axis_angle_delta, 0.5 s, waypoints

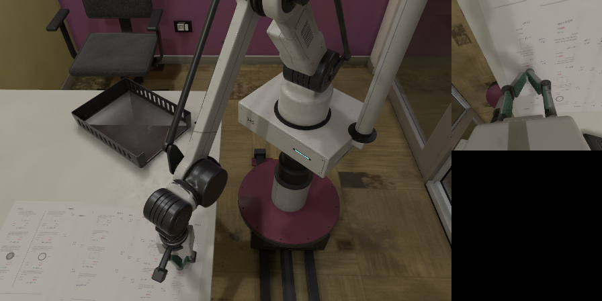R 658 100 770, 0 0 -100, 65 -76 0, 6. Base. Camera 826 453 1623, -45 -48 -75, -71 70 -2

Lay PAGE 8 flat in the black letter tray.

position: 0.0 0.0 -1.4; gripper: 0.8
base: 0.0 0.0 0.0
